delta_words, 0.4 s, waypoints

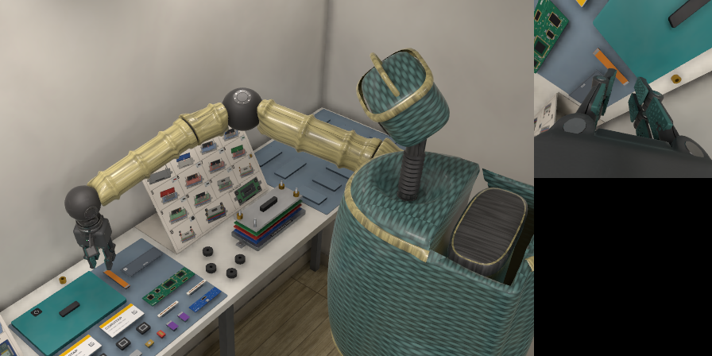R -437 1211 1271, 2 98 19, -99 0 12, 33. Base. Camera 1306, 1 59 81, 100 -1 0

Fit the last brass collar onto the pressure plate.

R left 91 down 17 away 8 tipaway 5 ccw 39 tipleft 2 B500500500
